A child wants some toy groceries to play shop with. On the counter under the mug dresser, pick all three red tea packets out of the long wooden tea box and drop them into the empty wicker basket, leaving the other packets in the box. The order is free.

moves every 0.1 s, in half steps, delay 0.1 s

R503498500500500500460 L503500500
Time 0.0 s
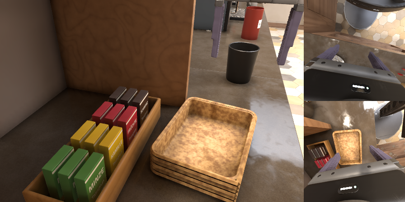C531 R546545366500600500595500469110e627469342 L656544245500600500595500469110e727470290

R491502498498508503460
R472510494496520509460
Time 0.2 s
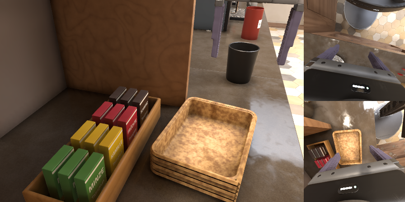C531 R545545366499600499594500466110e626469342 L656545245501600500595500469110e727470290

R463514492493528512500
R462514491494530515500
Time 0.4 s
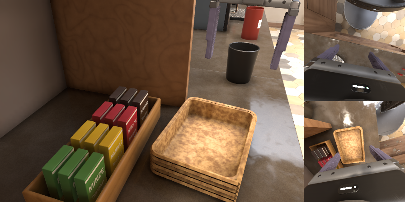C531 R541547365495600497590503456101e625470342 L656545245501600500595500469110e727470290

R463512492494532515468
R468510493494534515500
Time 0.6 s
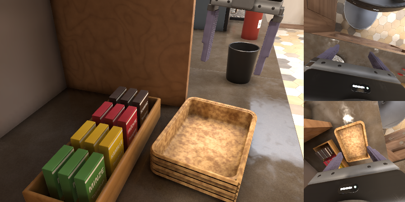C531 R537548364490599496585506448087e625470342 L656544245501600500595500469110e727470290

R469510494492534517500
R469508494492532517500
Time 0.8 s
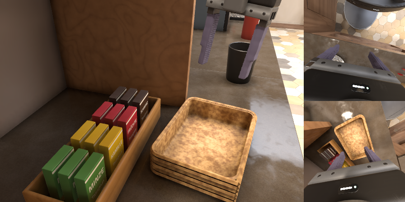C531 R532550363482598495575510434069e625470342 L656544245500600500595500469110e727470290

R472508494492532514500
R472508494492532514500
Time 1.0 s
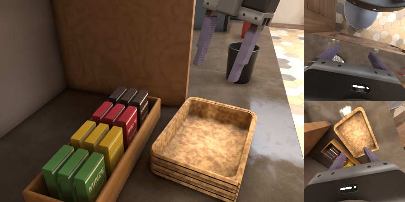C531 R529551362476597495565512425069e625470342 L656544245500600500595500469110e727470290

R472510494494534515500
R472508497494534515500
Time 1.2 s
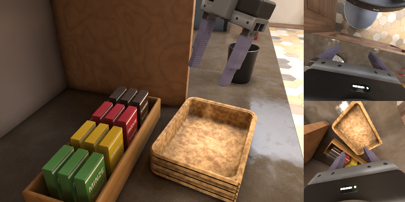C531 R525552362470595496554513417069e625470342 L656544245501600500595500469110e727470290

R474506498494532515500
R474506498492532517500
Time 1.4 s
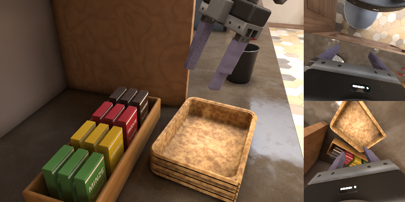C531 R522553361465594497542513410069e626470341 L656544245501600500595500469110e727470290

R472508497492532517500
R472508497494534515500
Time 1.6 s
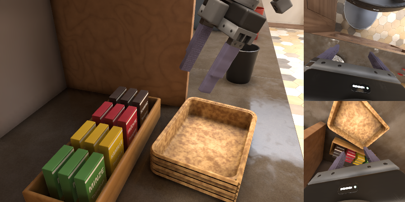C531 R519555361459591499530513405069e626469341 L656544245501600500595500469110e727470290

R472506497494534515500
R474508498494532515500
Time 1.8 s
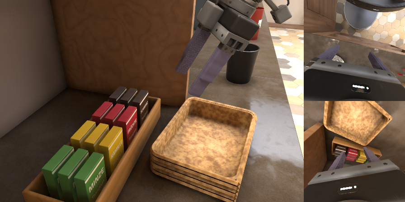C531 R516556361454589503516512402069e626469340 L656544245501600500595500469110e727470290

R472508497492532514500
R471508498492532514500e486502485
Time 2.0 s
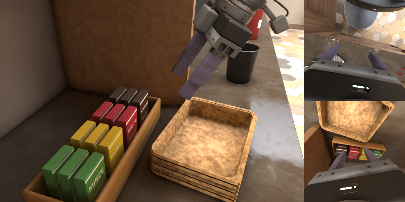C531 R512557360450586506503509400069e624470340 L656544245500600500595500469110e727470290

R470510497494532515500e484504485
R467512498494534515500
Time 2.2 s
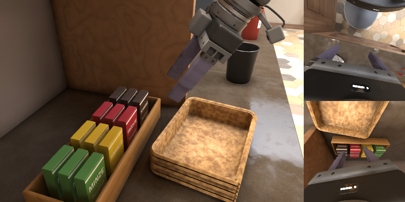C531 R509558360447584510493507400069e624470339 L656544245500600500595500469110e727470290

R462516497494532515500
R457524500494528515500
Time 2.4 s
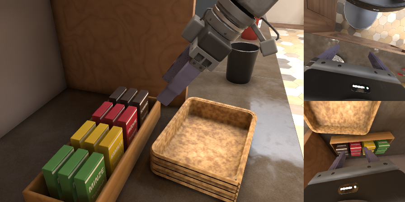C531 R504560360444581516478503403069e619471338 L656544245500600500595500469110e727470290

R455534504494520511500
R457540508
